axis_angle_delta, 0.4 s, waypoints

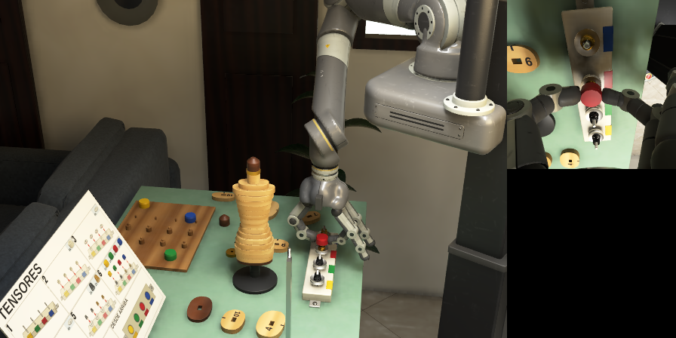R 266 120 56, 0 0 -100, -93 -37 0, 24, tips 0 -25 157, 30 109 170, 0 22 160, -30 106 171. Base. Camera -519 1336 981, 56 -69 -45, -78 -63 -1

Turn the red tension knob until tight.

position: 0.1 0.0 0.0; rotation: 0.00 0.00 -1.00 48.8; gripper: 1.0; thumb: 0.0 0.2 -0.1; index: 0.0 -0.7 0.4; middle: 0.0 -0.5 -0.2; ring: 0.0 -0.9 0.5
base: 0.0 0.0 0.0
